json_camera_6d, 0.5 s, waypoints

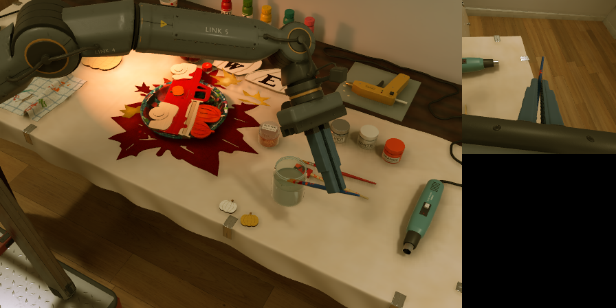R 196 59 965, 32 95 6, -79 30 -53, 7. Camera 930, 0 -69 -73
{"arm": {"position": [0.196, 0.059, 0.965], "rotation": [0.523, -0.120, -0.844, -0.790, 0.304, -0.533], "gripper": 0.007}}

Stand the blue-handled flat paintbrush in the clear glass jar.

{"arm": {"position": [0.169, -0.021, 0.981], "rotation": [0.228, -0.466, -0.855, -0.825, 0.374, -0.423], "gripper": 0.000}}
